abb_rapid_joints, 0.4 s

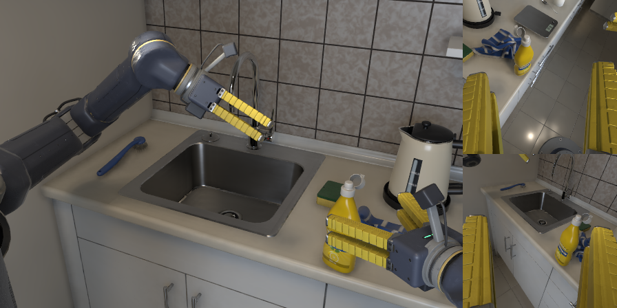R joints 49 11 -20 96 -112 90 -65, 618 41 1216, 0 99 -13, 100 0 3, 110. L joints 60 62 -26 130 -134 93 21, 563 300 1272, 74 -39 -55, -28 -92 28, 110. Camera 170 -430 1642, 37 81 -46, 91 -41 0
T_ROB_R: MoveAbsJ [49.4,10.8,-19.8,96.1,-112.1,89.6,-64.6], vmax, fine, tool0;
T_ROB_R: g_MoveTo 110.1;
T_ROB_L: MoveAbsJ [60.5,62.4,-26.3,129.8,-133.8,93.0,21.3], vmax, fine, tool0;
T_ROB_L: g_MoveTo 110.1;

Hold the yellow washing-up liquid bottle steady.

T_ROB_R: MoveAbsJ [50.4,5.9,-22.5,84.0,-114.4,85.8,-71.6], vmax, fine, tool0;
T_ROB_L: MoveAbsJ [79.4,50.8,-46.8,117.2,-149.1,111.9,22.3], vmax, fine, tool0;
